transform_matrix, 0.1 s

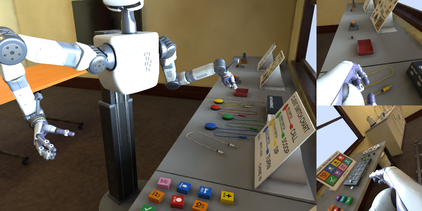R 208 -467 195, 81 50 -31, 52 -86 -5, 96, tips 15 -12 123, 21 106 124, 4 106 125, -13 107 122, -28 104 102. L 273 687 141, 50 22 -84, 52 -85 8, 10, tips 18 -29 106, 18 -65 107, 6 -43 74, -10 -40 66, -21 -39 60. Base. Camera 1022 -786 620, -66 66 -35, 71 70 -3
right matrix: 0.292 0.515 0.806 0.208 0.124 -0.856 0.502 -0.467 0.948 -0.047 -0.314 0.195; gripper: 0.096; thumb: 0.015 -0.012 0.123; index: 0.021 0.106 0.124; middle: 0.004 0.106 0.125; ring: -0.013 0.107 0.122; little: -0.028 0.104 0.102
left matrix: 0.692 0.523 0.497 0.273 0.479 -0.848 0.225 0.687 0.539 0.083 -0.838 0.141; gripper: 0.010; thumb: 0.018 -0.029 0.106; index: 0.018 -0.065 0.107; middle: 0.006 -0.043 0.074; ring: -0.010 -0.040 0.066; little: -0.021 -0.039 0.060
base: 0.000 0.000 0.000

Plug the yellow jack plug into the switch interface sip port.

left matrix: 0.669 0.614 0.419 0.255 0.537 -0.789 0.300 0.718 0.515 0.024 -0.857 0.126; index: 0.018 -0.064 0.108; little: -0.021 -0.039 0.059
